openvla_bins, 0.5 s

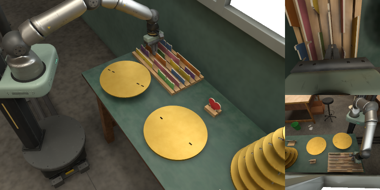R 73 -252 1545, 10 75 65, -83 42 -36, 4. Base. Camera 1054, 0 -65 -76

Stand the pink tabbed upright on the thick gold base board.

119 134 123 128 119 117 0 128 128 128
